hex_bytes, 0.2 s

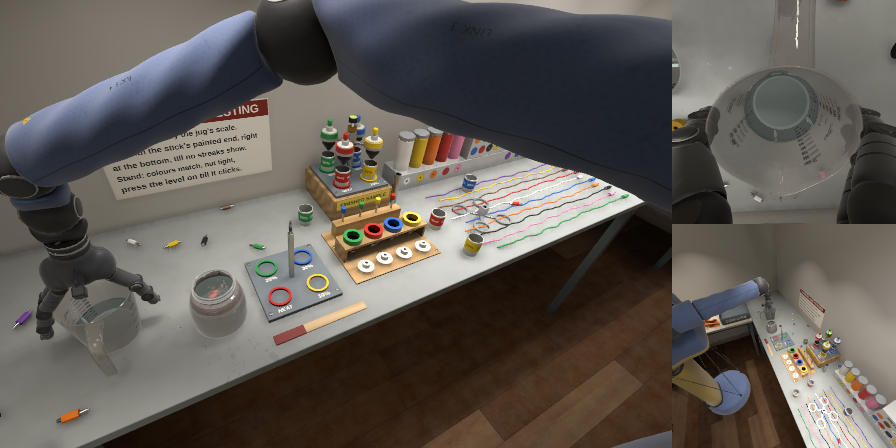R -448 612 422, -7 100 -1, -88 -7 -47, 152, tips 0 -96 174, 15 91 177, -15 92 176. Base. Camera 695, 4 63 77, 100 -7 0

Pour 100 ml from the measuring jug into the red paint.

80080080080080080000080076A780800947715800943717800800800
